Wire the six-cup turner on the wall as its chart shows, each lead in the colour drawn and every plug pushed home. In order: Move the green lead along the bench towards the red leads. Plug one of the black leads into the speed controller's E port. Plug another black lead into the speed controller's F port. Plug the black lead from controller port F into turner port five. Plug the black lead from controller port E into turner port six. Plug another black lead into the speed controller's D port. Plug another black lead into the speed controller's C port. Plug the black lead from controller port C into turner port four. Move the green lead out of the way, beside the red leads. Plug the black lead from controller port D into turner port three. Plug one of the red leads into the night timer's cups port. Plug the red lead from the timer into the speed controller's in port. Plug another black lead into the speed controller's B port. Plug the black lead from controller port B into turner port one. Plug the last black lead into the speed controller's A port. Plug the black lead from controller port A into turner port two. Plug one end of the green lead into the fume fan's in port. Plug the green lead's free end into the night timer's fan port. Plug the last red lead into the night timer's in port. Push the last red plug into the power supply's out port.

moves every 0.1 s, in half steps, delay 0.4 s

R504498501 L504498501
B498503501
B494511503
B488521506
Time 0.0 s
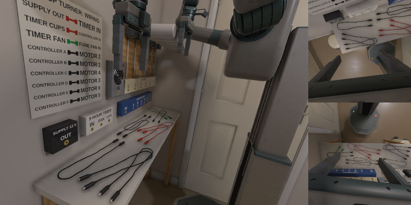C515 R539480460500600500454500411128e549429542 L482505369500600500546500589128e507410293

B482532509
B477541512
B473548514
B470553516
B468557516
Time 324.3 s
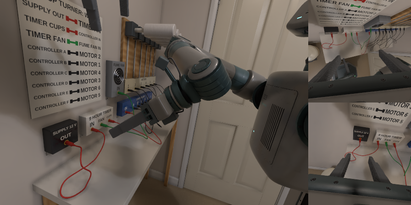C515 R480545342427563527535500594060e526481405 L469474354500585552529450581128e519441254

done
